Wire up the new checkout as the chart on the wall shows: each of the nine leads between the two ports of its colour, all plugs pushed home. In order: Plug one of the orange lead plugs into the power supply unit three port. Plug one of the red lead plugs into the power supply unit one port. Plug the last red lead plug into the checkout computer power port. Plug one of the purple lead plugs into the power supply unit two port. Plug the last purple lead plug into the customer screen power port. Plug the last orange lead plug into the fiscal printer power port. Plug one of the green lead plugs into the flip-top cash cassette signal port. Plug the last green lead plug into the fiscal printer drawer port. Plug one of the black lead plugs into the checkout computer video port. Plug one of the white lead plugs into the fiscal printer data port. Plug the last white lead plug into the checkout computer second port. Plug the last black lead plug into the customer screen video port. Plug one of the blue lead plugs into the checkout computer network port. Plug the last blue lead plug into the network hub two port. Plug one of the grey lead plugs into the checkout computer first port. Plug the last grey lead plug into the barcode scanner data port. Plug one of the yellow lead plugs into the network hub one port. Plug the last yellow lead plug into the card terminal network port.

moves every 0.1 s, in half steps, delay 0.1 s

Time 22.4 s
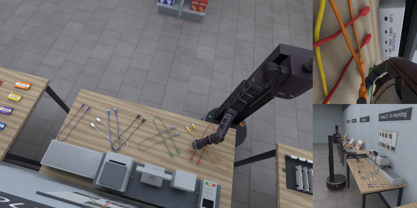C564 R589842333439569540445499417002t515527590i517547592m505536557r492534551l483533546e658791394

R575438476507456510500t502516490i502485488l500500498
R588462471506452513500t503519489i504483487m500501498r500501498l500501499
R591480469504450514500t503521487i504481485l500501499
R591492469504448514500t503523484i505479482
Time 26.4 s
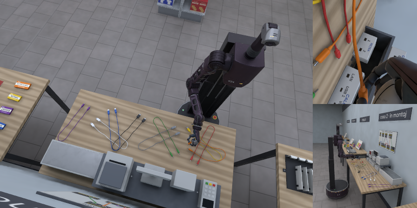C564 R573828328426542447558500418003t514527591i517547592m505538553r491537547l481535543e580794434

B500488500
hold
B502500500
hold
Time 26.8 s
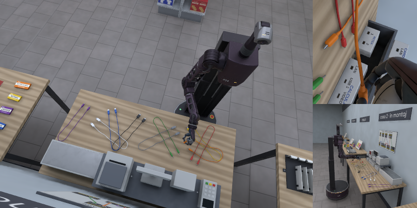C564 R568828329426542447558500418003t514527591i517547593m505538553r491537547l481535543e577794434

B502500500
hold
hold
hold
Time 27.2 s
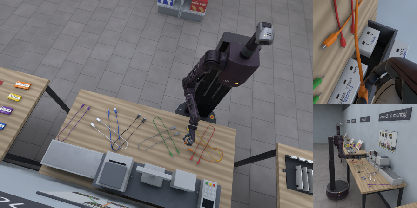C564 R568828328426542447558500418003t514527591i517547593m505538553r491537547l481535543e577794434

hold
Rt504513494i502487490
hold
hold
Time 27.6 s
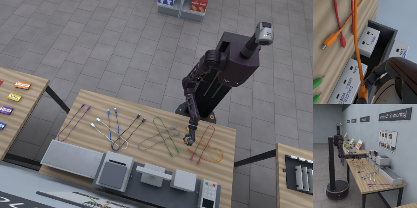C564 R568828328426542447558500418003t515527591i516547592m505538553r491537547l481535543e577794434

Rt502514494i503488492
hold
R502478499
R502442499500498500500
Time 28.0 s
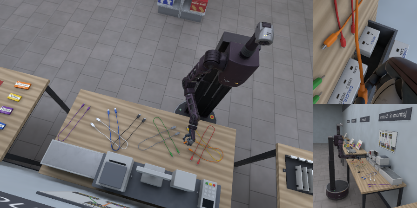C564 R568828328426542447558500418003t517527591i515546592m505538553r491537547l481535543e576794434

R503404497499494503500
R507378495497488503500
R516366491497482503500t500515492i503487491
R524362485496476506500t501517491i504485489
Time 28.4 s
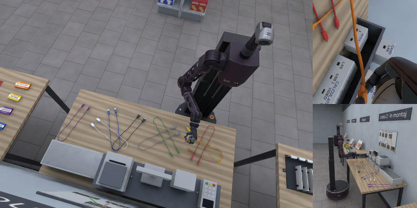C564 R569808327428540443562500422003t517527591i515546592m505538553r491537547l481535543e562789432

R532362478496474506500t501520489i504483487
R538366473495472504500t502522486i505481484
R545366468493472505500t502524484i506479482
R548370464492470506500t502526482i506478480
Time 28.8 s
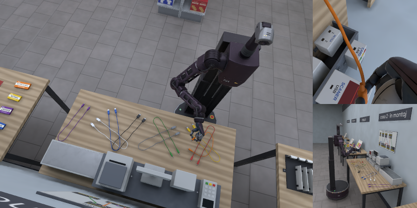C564 R576781323439536430575500434003t517527591i515546592m505538553r491537547l481535543e550781420

R548372464492468506500
R546372465493466505500
R546372465493466503500
R546372465491466504500
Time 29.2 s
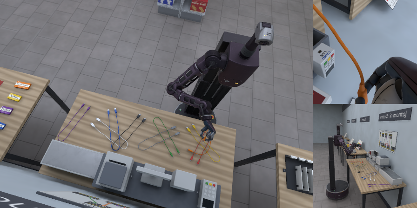C564 R585756315454530416588500452003t517527592i515546592m505538553r491537547l481535543e543769402

R547372467490464502500
R546372465490464502500
R546372465490464502500
R546372465490466502500
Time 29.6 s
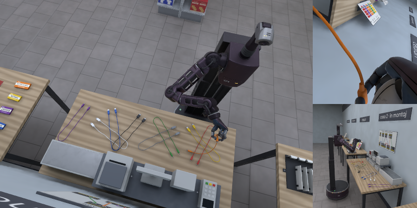C564 R594731308474524406597501474003t517527592i515546592m505538553r491537547l481535543e540753386

R548370464489466500500
R548370464489466500500e522416436
R548370464491468500500e530418439
R548370466491470500500e538414442
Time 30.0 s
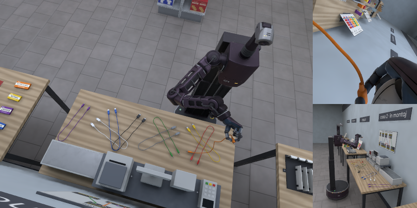C564 R604705301497517402600501497003t517527592i515546592m505538553r491537547l481535543e544736373

R548370466490472498500e548412444
R548370466490472498500
R547374469493476499500
R546378469493480499500
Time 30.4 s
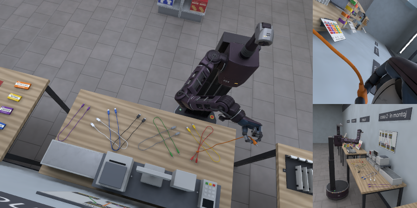C564 R614679293516512402599500516003t517527592i515546592m505538553r491537547l481535543e555717363

R542396475495484498500
R533420481497490499500
R521448489497494499500
hold
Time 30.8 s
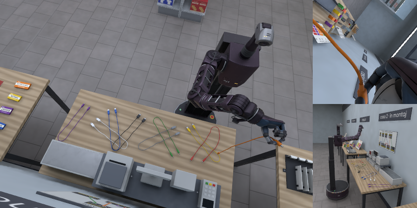C564 R621660288526510404596500526003t517527592i515546592m505538553r491537547l481535543e567703359

Rt500522485i505480484m500500499
Rt499517489i504484488r500500499l500501499
Rt498513492i503487492
hold
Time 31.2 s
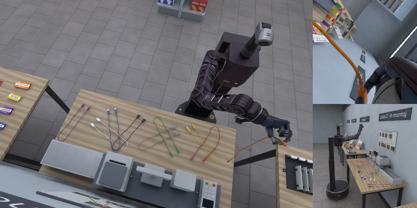C564 R621659288527509404596500527003t516527592i515546592m505538552r491537547l481535542e567703359

Rl501500500
hold
R506500504
hold
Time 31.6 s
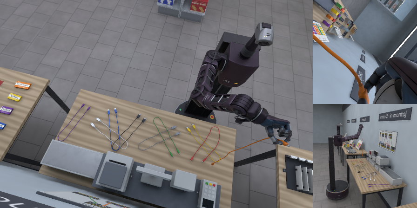C564 R621659288527509404596500527003t513527591i515547593m505538552r492537546l482536542e567703359

hold
R503498503
hold
hold
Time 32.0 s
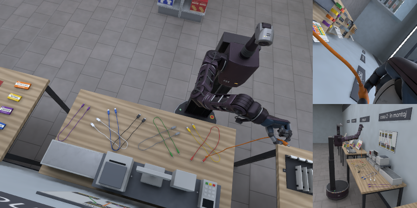C564 R622659288527509404596500527003t513527591i515547593m505538552r492537546l482536542e567703359

hold
hold
hold
hold
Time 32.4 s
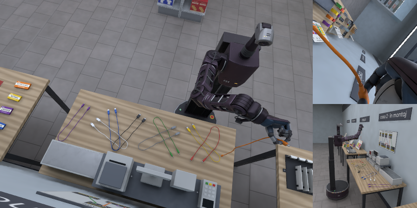C564 R622659288527509404596500527003t513527591i515547593m505538552r492537546l482536542e567703359

hold
hold
Rt502513494i503487490m500500501r500500501
hold
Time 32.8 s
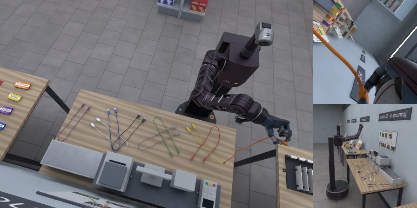C564 R622659288527509404596500527003t513527591i515547593m505538552r492537546l482536542e567703359

hold
hold
hold
hold
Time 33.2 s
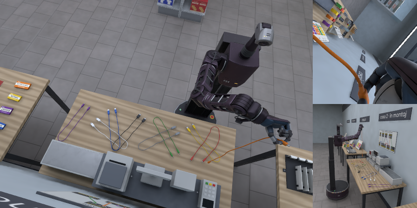C564 R622659288527509404596500527003t513527591i516547593m505538553r492537547l482536542e567703359

hold
hold
hold
hold
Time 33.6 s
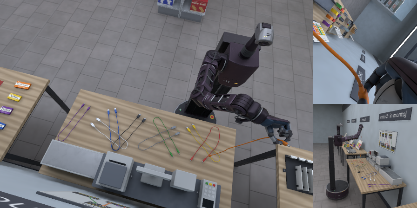C564 R622659288527509404596500527003t513527591i516547593m505538553r492537547l482536542e567703359

hold
hold
hold
hold
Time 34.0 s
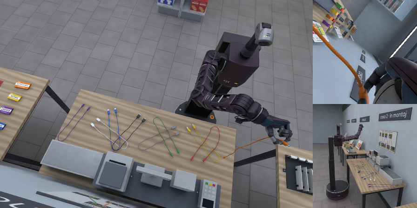C564 R622659288527509404596500527003t513527591i516547593m505538553r492537547l482536542e567703359

hold
Rt503513494
hold
hold
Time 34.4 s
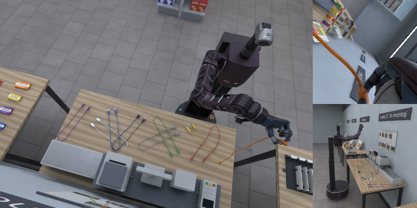C564 R622659288527509404596500527003t514527591i516547592m505538553r492537547l482536542e567703359

hold
hold
hold
hold
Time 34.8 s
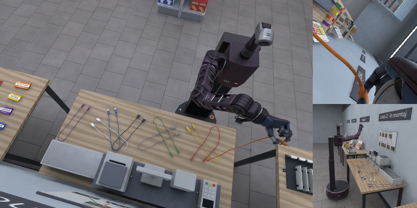C564 R622659288527509404596500527003t514527591i516546592m505538553r492537547l482536542e567703359

hold
R505494507
R511472530
R517448554
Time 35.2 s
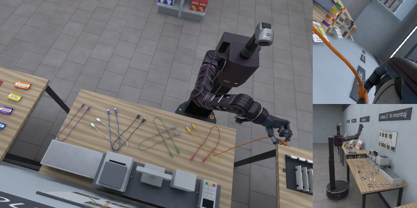C564 R622657289527509404596500527003t514526591i516546592m505538553r492537547l482536542e567702359

R521438563
R517446556
R512466534
hold
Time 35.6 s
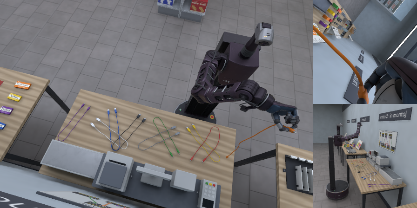C564 R625647299527509404596500527003t514526591i516546592m505538553r492537547l482536542e566695361

hold
R504500500
hold
hold
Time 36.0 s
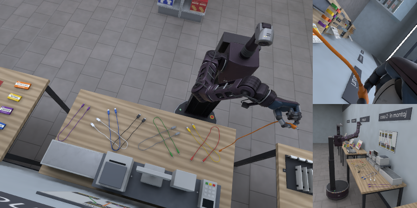C564 R625647300527509404596500527003t514526591i516546592m505538553r492537547l482536542e566695361

B501496500
B502489500
B503480500
B503471500
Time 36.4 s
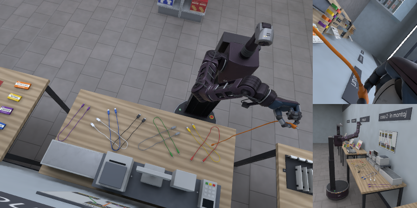C564 R622647300527509404596500527003t514526591i516546592m505538553r492537547l482536542e562695361

B505463500
B506456501
B507451501
B507446501
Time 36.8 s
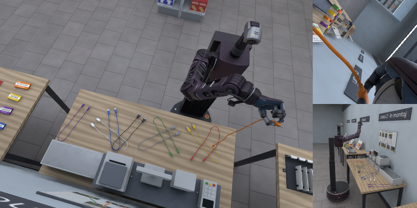C564 R603646302527509404596500527003t514526591i516546592m505538553r492537547l482536542e544695363

B508441500
B508439500
B508437500
B508438501
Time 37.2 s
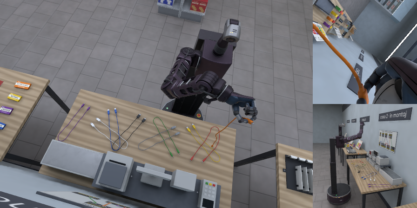C564 R580647304527509404596500527003t514526591i516546592m505538553r492537547l482536542e518695366

B509438501
B508441501
B507445500
B507450500
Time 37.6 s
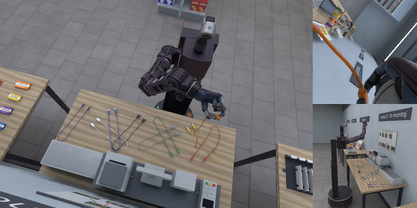C564 R554647306527509404596499527003t514526591i516546592m505538553r492537547l482536542e493695368

B506455500
B505462501
B504469501
B503478500
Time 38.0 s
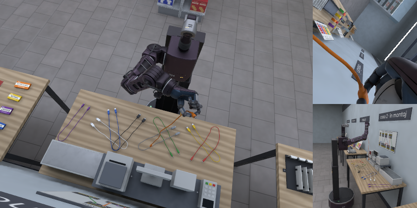C564 R536646308528509404596500528003t514526591i516546592m505538553r492537547l482536542e476695369

B502486500
hold
hold
hold
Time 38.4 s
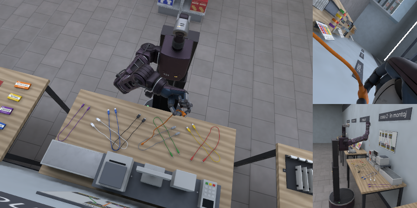C564 R531646309528509404596500528003t514526591i516546592m505538553r492537547l482536542e473695370

hold
hold
hold
hold
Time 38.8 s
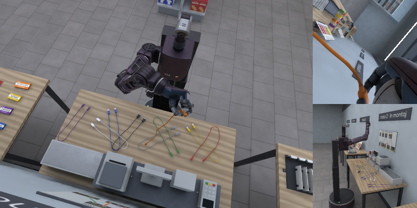C564 R531646309527509404596500528003t514526591i516546592m505538553r492537547l482536542e472695370

hold
hold
hold
R502502504
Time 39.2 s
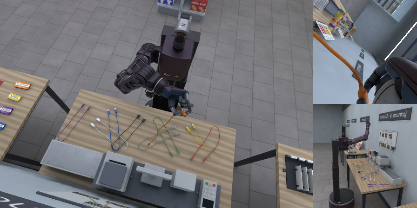C564 R531647309527509404596500528003t514526591i516546592m505538553r492537547l482536542e472695370

R502512504e500514500
R503528503e500530500
R505544502e500544500
R505554502e497554499
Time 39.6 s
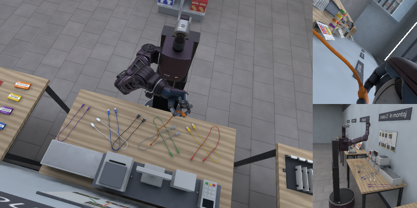C564 R531650309527509404596500528003t514526591i516546592m505538553r492537547l482536542e472700370

R504556500t503513494e497556499
R503550501e497550499
R503544503e500544500
R504542505e500544500
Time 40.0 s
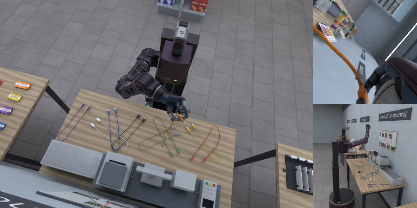C564 R531661309527509404596500527003t516526591i516546592m505538553r492537547l482536542e471711370

R505542502e500542500
R505540502e500540500
R503540503e500540500
R503540503e500542500
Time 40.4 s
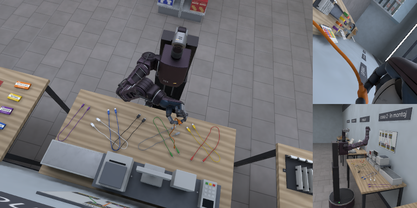C564 R531670309527509404596500528003t516526591i516546592m505538553r492537547l482536542e471719370

R503534503e503536501
R505522502e507524501
R505508502
hold
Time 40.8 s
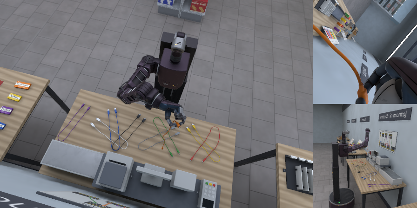C564 R531676309528509404596499528003t516526591i516546592m505538553r492537547l482536542e472724370

hold
hold
hold
hold
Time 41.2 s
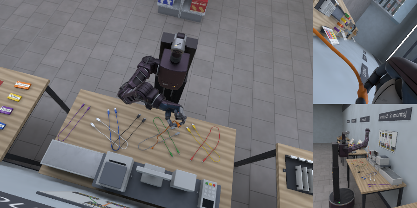C564 R531676309527509404596500528003t516526591i516546592m505538553r492537547l482536542e472724370

R479498518
R450494537
R420490556
R402490566t501516492i503486489
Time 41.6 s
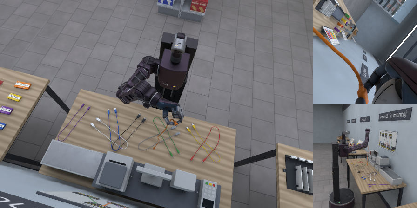C564 R525675313527508404596500527003t516526591i516546592m505538553r492537547l482536542e465726372

R394490572t502519490i504484487e416502554
R391488575t502521488i504482485e408496570
R389486576t502523486i505480483e411492582
R389486576t503525484i506479481e421492584
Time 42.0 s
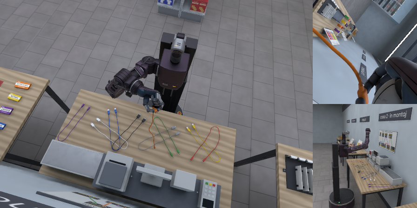C564 R503673327527508404596500527003t516526591i516546592m505538553r492537547l482536542e448726385

R390488574t503526483i506478480e430492589
R392488573e438490592
R392490573e446488597
R391492575e455492593
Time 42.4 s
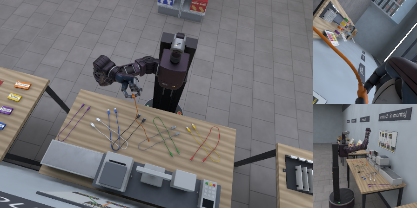C564 R480671341527508404596500527003t516527592i516546592m505538553r492537547l482536542e435724403

R395508576e460506589
R406528575e462526579
R443566570e458558590
R486596563e460578600
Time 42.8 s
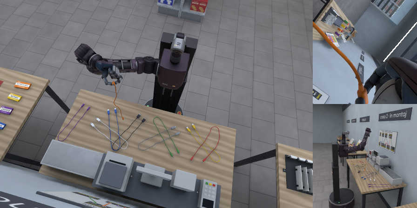C564 R459674357527508404596499528003t516527592i515546592m505538553r492537547l482536542e427729421

R521604569e469582616
R540596583
R549586594
R552582600503500503500e522526667
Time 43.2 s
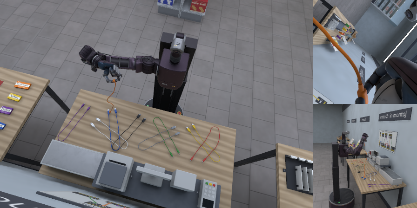C564 R463696374527508404596500527003t516527592i515546592m505538553r492537547l482536542e424742448

R551582598508504503500e538524654
R548588590512506502500
R539604560514508503500
R527618527515508504500t502526482e536572563
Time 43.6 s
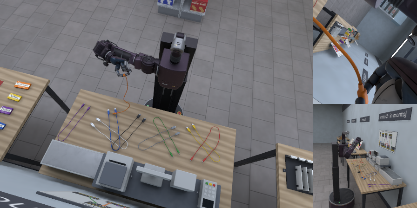C564 R471711391523513403597499523003t516527592i515546592m505538553r492537547l482536542e433749476

R511622484515510504500e522560532
R497620453517510504500e512528512
R490616432519512505500e501498502
R489612429521514504500e491486489
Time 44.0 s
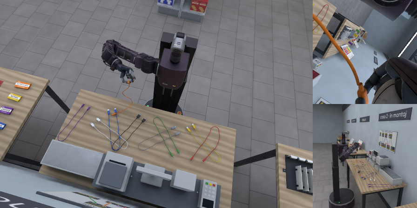C564 R472735387516523404599499516003t516527592i515546592m505538553r492537547l482536542e436756480

R485610426521516504500e483478477
R485610424521516504500e476474465
R485608424520516502500e472470451
R485610424520516502500
